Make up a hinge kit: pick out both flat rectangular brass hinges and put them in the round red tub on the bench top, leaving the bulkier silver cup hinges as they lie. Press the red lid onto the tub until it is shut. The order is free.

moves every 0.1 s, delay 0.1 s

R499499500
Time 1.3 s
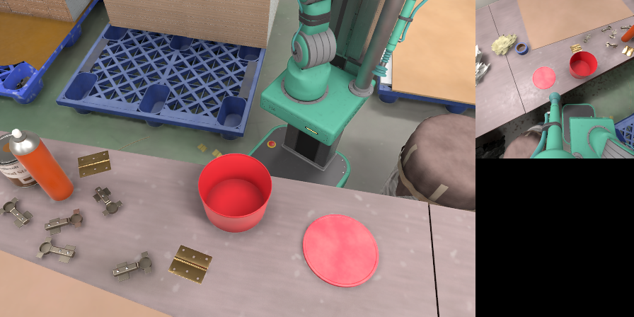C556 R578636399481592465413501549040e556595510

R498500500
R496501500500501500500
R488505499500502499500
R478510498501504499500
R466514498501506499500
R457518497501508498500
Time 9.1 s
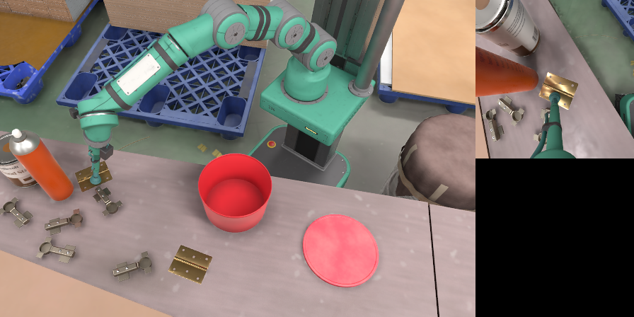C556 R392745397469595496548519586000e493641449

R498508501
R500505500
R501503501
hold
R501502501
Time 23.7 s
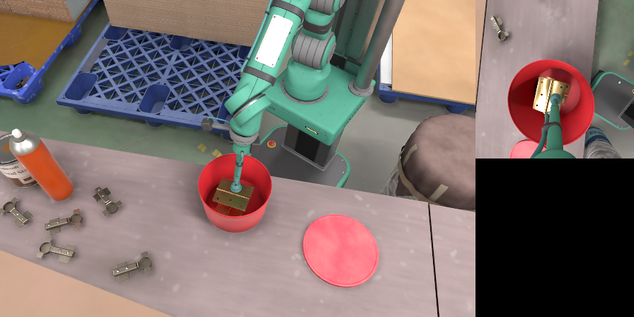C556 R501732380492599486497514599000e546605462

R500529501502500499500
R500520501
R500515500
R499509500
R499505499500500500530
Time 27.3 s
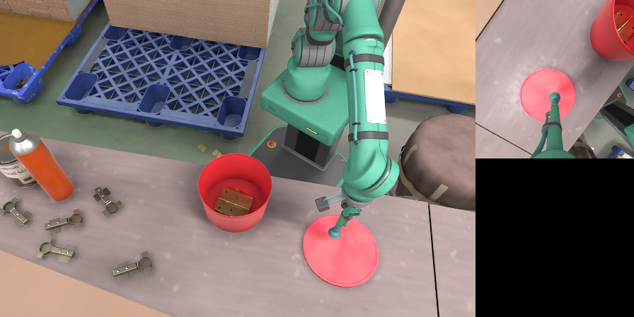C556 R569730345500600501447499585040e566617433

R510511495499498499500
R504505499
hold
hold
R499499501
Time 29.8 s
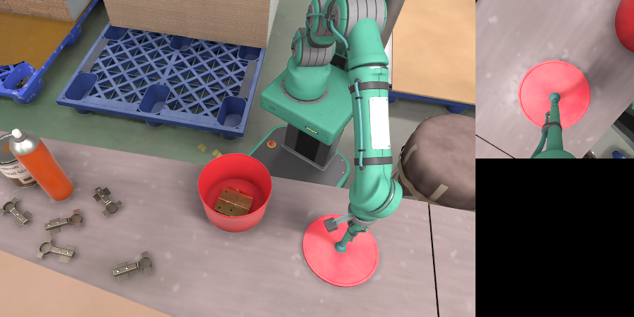C556 R573743343500600500444500583000e567622428

R497492502
R494481503500501500500
R489468504500502500500
R484461507501503501500
R478456509501504501500
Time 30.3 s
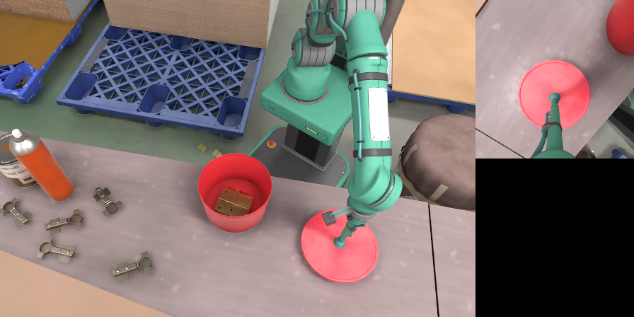C556 R570734345500600500446501584000e565616434

R474457512501505500500
R469460514501506500500
R464464516501507500500
R461470518501508500500
R458476519501509500500
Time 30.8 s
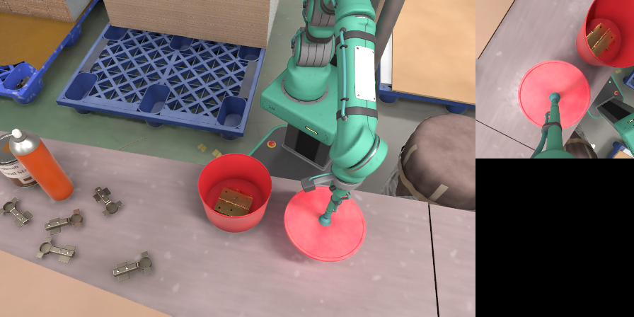C556 R554712353500600500456500590000e559608446

R455484520501510501500
R453489521500510501500
R452494522500511501500
R451497522501511501500
R451500521501511501500
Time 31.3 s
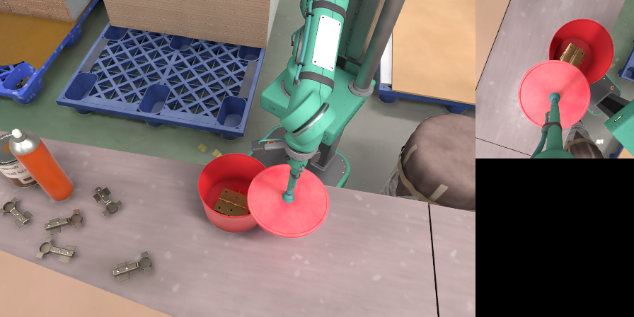C556 R529705364500600499474501597000e552604455

R452501521501511501500
R455502520500511500500
R459503518500510500500
R468503515501507501500
R478504510501505501500
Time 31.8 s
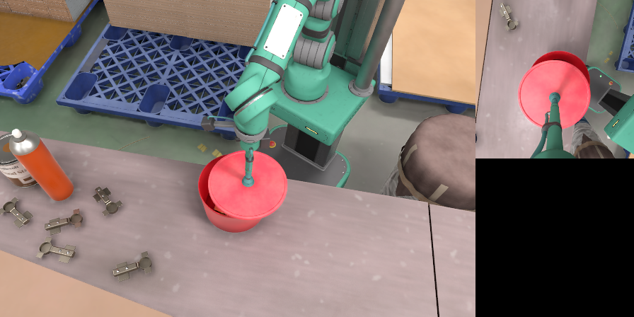C556 R505706375501600500493500600000e545604458

R487503505500503501500
R493503502
hold
hold
hold
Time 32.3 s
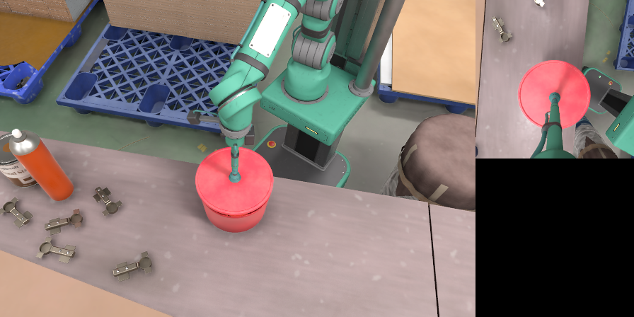C556 R500708378500600500497500600000e544604459

hold
hold
R500500498
R500501498
hold
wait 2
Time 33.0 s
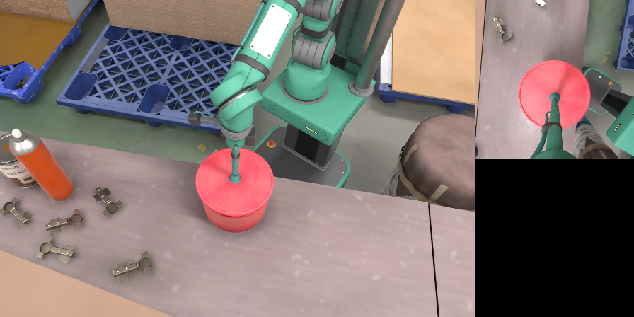C556 R500708377500600500497500600000e544604458

R499501500
R499503501
R500507501
R500510501
R500511501
R499509500
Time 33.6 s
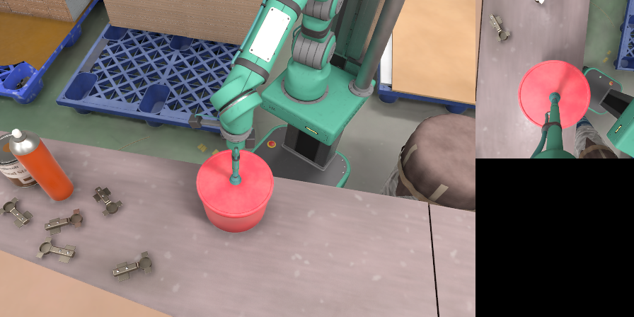C556 R500712378500600500497500600000e544605458

R499506500
R499505500
hold
hold
hold
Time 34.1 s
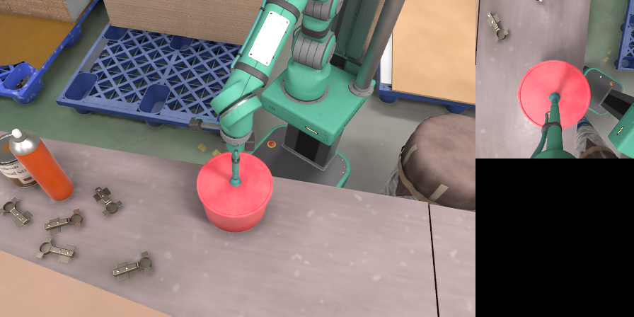C556 R500714378500600500497500600000e544605457

R500496499
R500491499500501500500
R500492499500506500500
R500498499500511500500
R500502499500511500500
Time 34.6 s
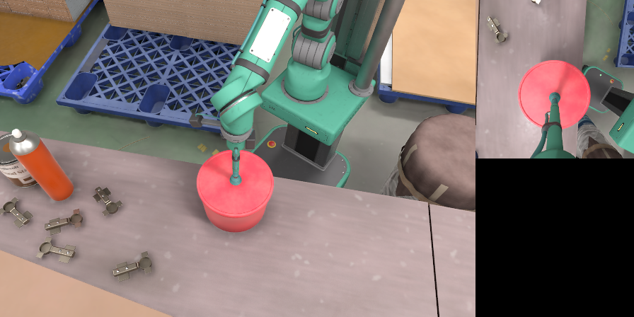C556 R501712378500600500505500600000e544605458

R499502500500509500500
R499501500500509500500
R499501500500508500500
R500501499500508500500
R500501499500507500500
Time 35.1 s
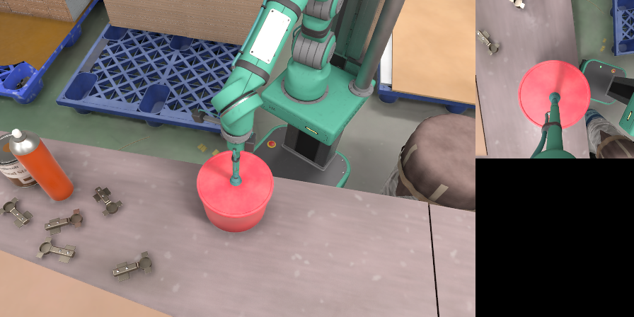C556 R501712378499600500522500598000e544605458

R499501499500501500500
R499502500500496500500
R499502500500496500500
hold
hold
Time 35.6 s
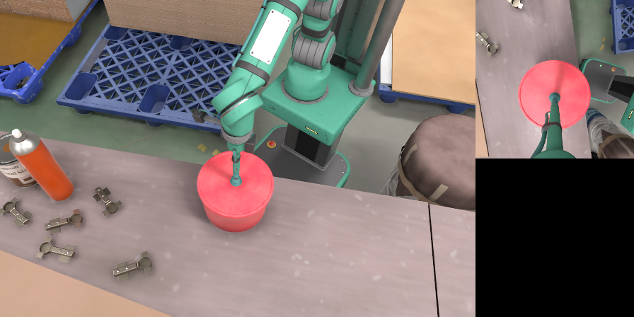C556 R501713378500600500521500598000e544605458

R498498500
R498495499500500500500
R498495499500505500500
R499499499500510500500
R499501499500511500500
R499502500500510500500
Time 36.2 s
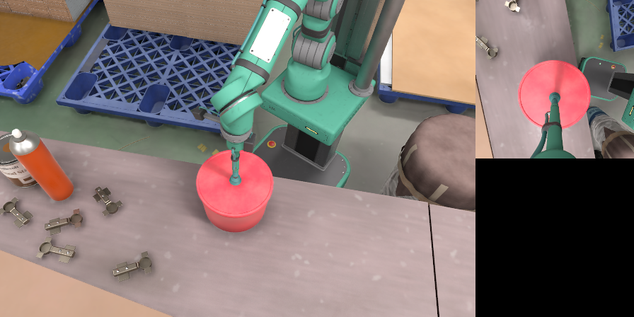C556 R500712378499600500530500596000e544605458

R499502500500508499500
R499501500500508499500
R500500499501508500500
R500501499500507500500
R499502499500501500500
